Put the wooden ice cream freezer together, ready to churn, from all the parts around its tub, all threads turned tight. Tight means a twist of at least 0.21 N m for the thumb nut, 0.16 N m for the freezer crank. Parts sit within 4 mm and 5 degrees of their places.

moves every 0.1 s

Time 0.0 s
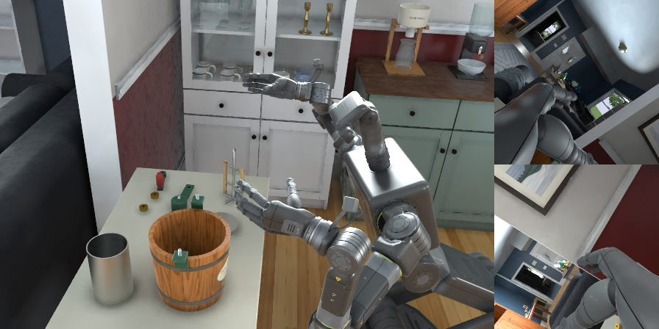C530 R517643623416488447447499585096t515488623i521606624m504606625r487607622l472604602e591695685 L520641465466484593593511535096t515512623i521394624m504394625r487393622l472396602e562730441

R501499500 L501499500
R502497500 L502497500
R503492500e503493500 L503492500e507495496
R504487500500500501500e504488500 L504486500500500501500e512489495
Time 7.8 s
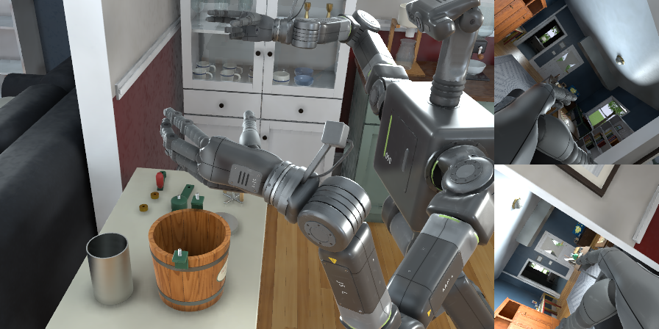C530 R491578562416488447446507584096t515488623i523606624m506606625r490540566l479539560e595597622 L494575403467484593593511535096t515512623i521394624m504394625r487393622l472396602e565657378

R494511508489498493500
R494514508487496492500
R493516509484495491500e502515504
R493517508481495491500e502515504
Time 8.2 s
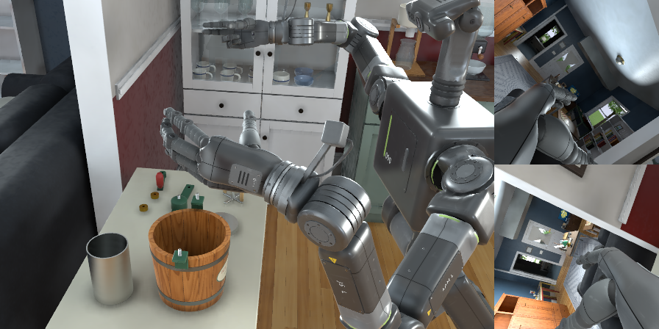C530 R488585566418488444444530577096t515488623i523606624m506606625r490540566l479539560e595602624 L494574403467484593593511535096t515512623i521394624m504394625r487393622l472396602e565657378

R493517506478494491500e500516503
R492518504475493490500
R492516503473491490500
R492515500471490491500
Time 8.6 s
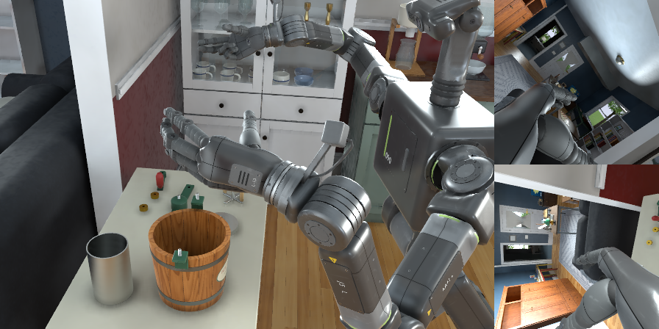C530 R485591567422479442443562554096t515488623i523606624m506606625r490540566l479539560e595610625 L494575403467484593593511535096t515512623i521394624m504394625r487393622l472396602e565657379

R492513498468490492500
R492510497465489492500
R491506496463488493500e492528500
R490501495460488494500e489528498
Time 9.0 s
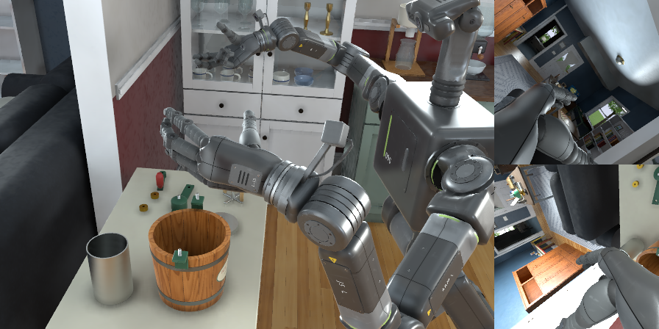C530 R482594566427459445447585507096t515488623i523606624m506606625r490540566l479539560e592621625 L494575403467484593593511535096t515512623i521394624m504394625r487393622l472396602e565657378

R490497495458488495500e486529496
R488494498456488495500e486530495
R486492501455489495500e483531493
R484490504454490495500e481530491
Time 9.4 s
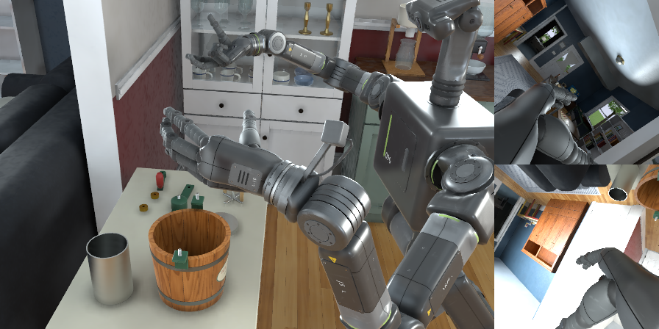C530 R477591566429437467459575448096t515488623i523606624m506606625r490540566l479539560e586633623 L494575403467484593593511535096t515512623i521394624m504394625r487393622l472396602e565657378

R481492507452490495500e479529489
R477493510451491494500e477527487
R473497512451492493500e475525485
R470503512452493491500e473525482
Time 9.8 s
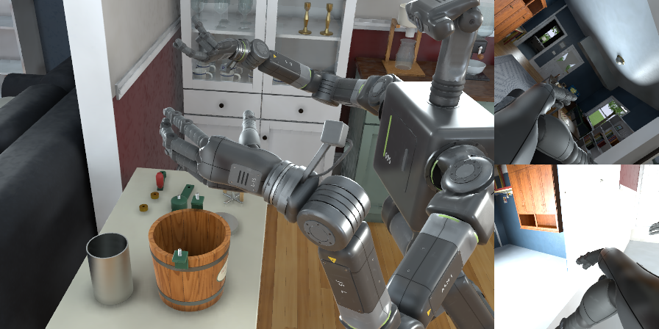C530 R466589572424435503474526407096t515488623i523606624m506606625r490540566l479539560e577644618 L494575403467484593593511535096t515512623i521394624m504394625r487393622l472396602e565657378

R467509511453493489500e472523480
R464515507454493487500e472520479
R462521502455493485500
R460528494457493483500
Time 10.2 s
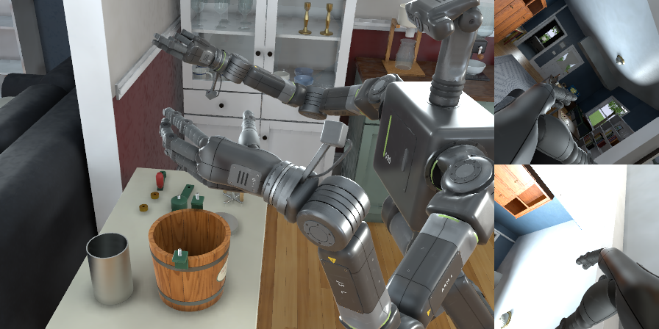C530 R450598575411465528483469407096t515488623i523606624m506606625r490540566l479539560e566652609 L494575403467484593593511535096t515512623i521394624m504394625r487393622l472396602e565657378

R461532486460493481500e471511475
R462536477462492479500e471509474
R465538469465491478500e472506474
R469538460468491477500e473503474
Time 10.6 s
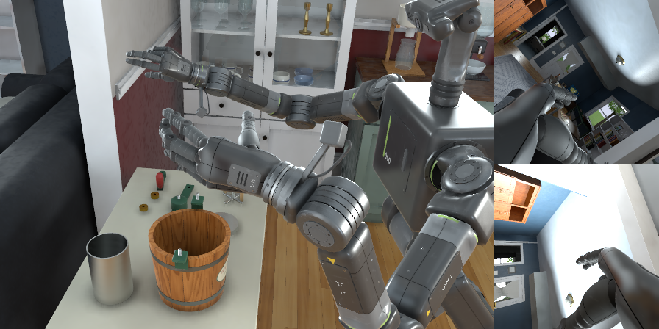C530 R434615564404509525476432430096t515488623i523606624m506606625r490540566l479539560e554656598 L494575403467484593593511535096t515512623i521394624m504394625r487393622l472396602e565657378

R474537453471490477500e474501473
R478537447474489476500e475499473
R481538443477490474500e475495472
R483541442482491472500e474491471
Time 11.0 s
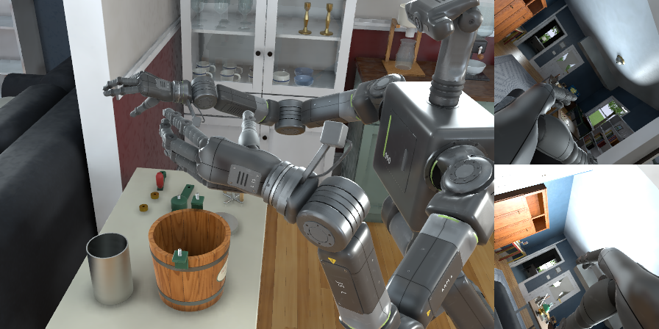C530 R425632541413548502457424451096t515488623i523606624m506606625r490540566l479539560e544656586 L494575403467484593593511535096t515512623i521394624m504394625r487393622l472396602e565657378

R486543442487492470500e473486470
R491543444492492470500e474483471
R497536447495493472500e476480472
R503530452497493474500e479480473
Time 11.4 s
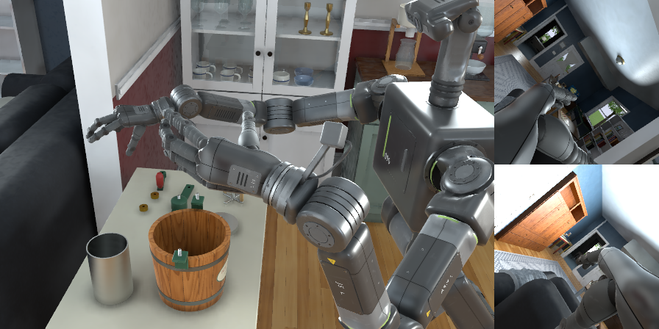C530 R423651518440579488434443452096t515488623i523606624m506606625r490540566l479539560e534650574 L494575403467484593593511535096t515512623i521394624m504394625r487393622l472396602e565657378

R508523458498494477500e483481475
R511518463500494480500e486482477
R512513468500494483500e488483479
R512510474500495486500e490485482
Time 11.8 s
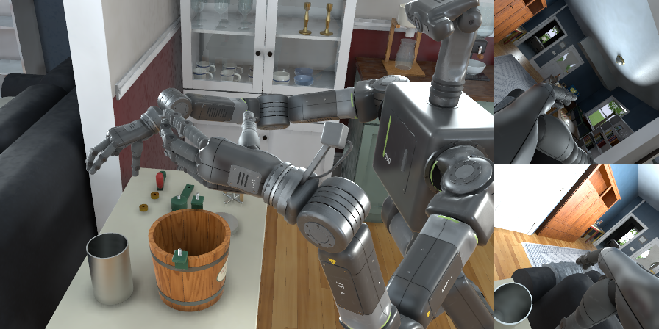C530 R429659503465592484425462446096t515488623i523606624m506606625r490540566l479539560e528642565 L494575403467484593593511535096t515512623i521394624m504394625r487393622l472396602e565657378

R511507479500496488500e492487485
R510504484501497490500e494489487
R508502489501498493500e494491489
R506500493500498495500
